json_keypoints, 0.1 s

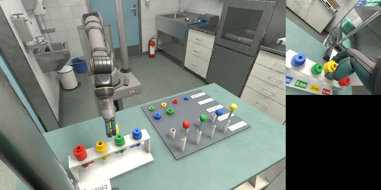R 587 -99 194, -1 0 -100, 96 -28 -1, 32, tips 13 17 104, 18 61 105, 3 62 105. Base. Camera 972 -144 595, -75 32 -58, 41 91 -3
{"arm": {"points": [587.4, -100.0, 314.4, 561.7, -92.2, 194.6, 611.6, -106.8, 194.2], "thumb": [12.8, 17.0, 104.5], "index": [17.8, 61.5, 105.3], "middle": [2.9, 61.8, 105.5]}, "base": [0.0, 0.0, 0.000]}

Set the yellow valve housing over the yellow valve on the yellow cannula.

{"arm": {"points": [588.0, -148.8, 297.2, 570.7, -141.3, 177.2, 604.8, -155.0, 177.1], "thumb": [14.7, 26.0, 102.5], "index": [17.3, 56.0, 104.1], "middle": [3.1, 58.8, 104.9]}, "base": [-0.1, 0.0, 0.000]}
